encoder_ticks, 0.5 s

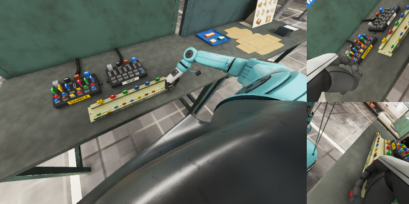R joints 20 69 -27 89 106 -69 -80, 389 -394 14, 0 0 -100, 20 98 0, 0, tips 18 40 106, 19 52 108, 7 44 68. L joints 78 93 -61 139 85 -63 25, 365 302 238, 0 0 -100, -91 42 0, 0, tips 33 -78 95, 29 -110 121, 6 -40 64. Torso joints 345. Base. Camera 111 -42 528, 43 -33 -84, -61 -80 0
2276,2828,1740,3064,3258,1268,1137,0,18,40,106,19,52,108,7,44,68,2936,3106,1355,3633,3010,1334,2332,0,33,-78,95,29,-110,121,6,-40,64,345,0,0,2048

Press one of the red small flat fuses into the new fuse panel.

2313,2843,1752,3078,3266,1228,1170,15,17,26,107,17,68,108,6,45,73,2936,3106,1355,3633,3010,1334,2332,0,33,-78,95,29,-109,121,5,-40,64,345,0,0,2048
